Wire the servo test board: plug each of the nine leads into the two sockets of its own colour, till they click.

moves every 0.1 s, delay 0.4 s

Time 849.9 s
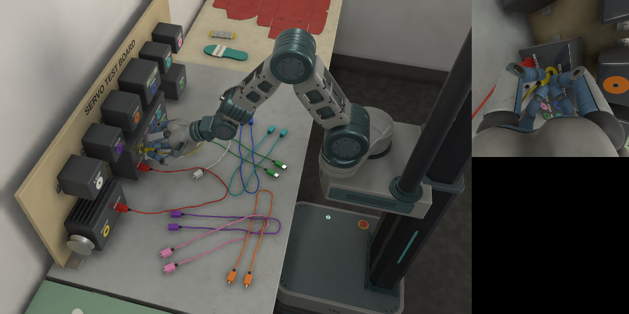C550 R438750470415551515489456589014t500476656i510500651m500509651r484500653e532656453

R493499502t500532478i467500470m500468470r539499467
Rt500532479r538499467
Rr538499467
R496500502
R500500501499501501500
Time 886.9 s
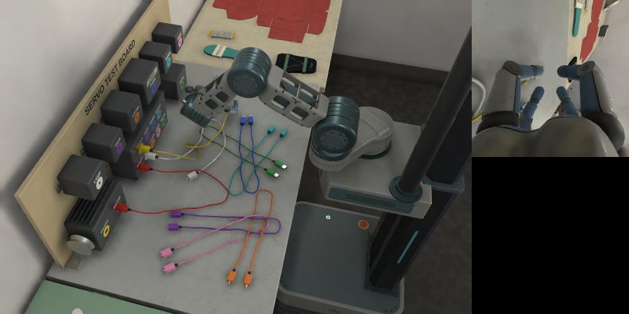C550 R497764542530556577580441511044t500468658i531500658m500531657r468500658e510678466

R501512503
R501507502
R500503501t500505500i495500500m500495500r506500500
R500503499t500505500
R501504498t500502500i498500500m500498500r501500500
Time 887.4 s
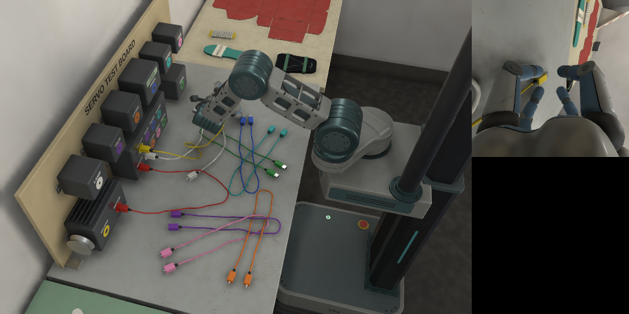C550 R498770544522553582578440518044t500468658i531500658m500531657r468500658e510680466

Rt500513494i480500491m500480491r520500491
Rt500522488i465500480m500466480r533500480
Rt500521489i467500480m500468481r532500481
Rt500512495i489500494m500490495r519500490
Rt500511496i494500497m500495498r516500492
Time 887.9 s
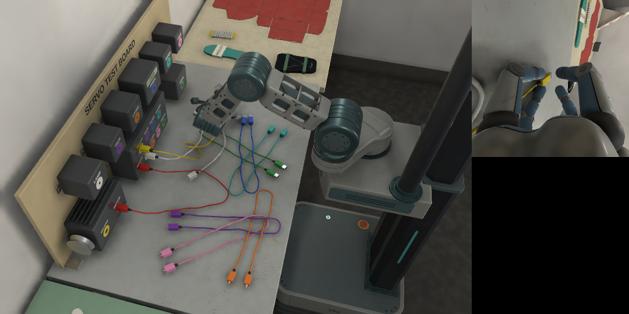C550 R498772544522553582578441518034t500474657i527500658m500527657r474500657e509682467

R500499500t500512495i492500496m500493497r518500491
R500494500t500513494i491500495m500491495r519500490
R500488499r520500489
R499481496i491500494
R499476494
